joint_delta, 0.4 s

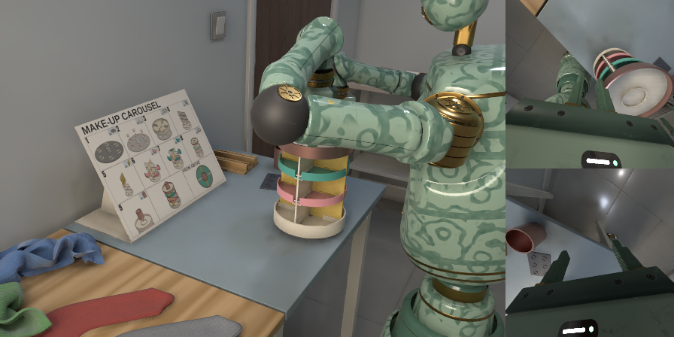R joints 53 62 -38 113 124 -134 -38, 444 -352 904, -1 0 -100, -80 -60 1, 80. L joints 112 47 -74 132 155 -124 -16, 351 164 1065, 2 -4 -100, 53 -85 4, 22. Torso joints 270. Base. Camera 32 1161 1440, 38 -84 -40, -90 -43 3

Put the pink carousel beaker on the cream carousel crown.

R606286454251405442474500 L398723550515475454305500 T501 B500500500
